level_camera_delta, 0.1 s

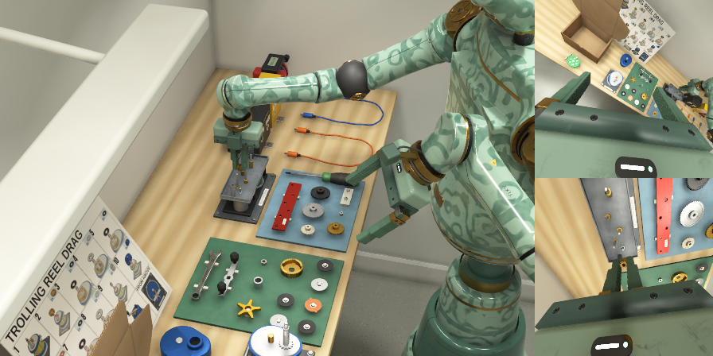R -82 1240 1591, 1 100 -1, 97 -1 -24, 11. L 142 879 1011, -67 73 11, -8 -21 97, 110. Base. Camera 1396, -1 63 78, 100 1 0

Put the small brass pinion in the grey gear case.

R499504502500500501489 L501500500 B500500500
